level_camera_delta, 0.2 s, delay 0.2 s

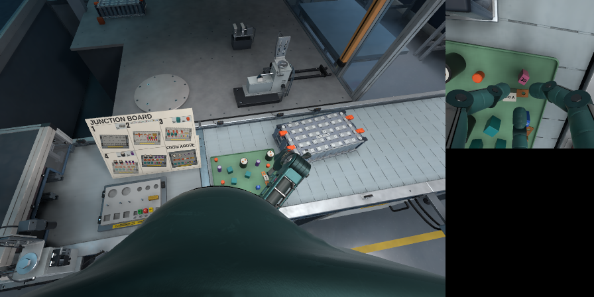R 242 762 307, -1 100 0, -21 0 -98, 29, tips 0 -23 153, 20 11 153, -20 12 153. Base. Camera 843, 0 87 50, 100 0 0

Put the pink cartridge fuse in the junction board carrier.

R509500500500503499499i500500500m500500500 B500500500
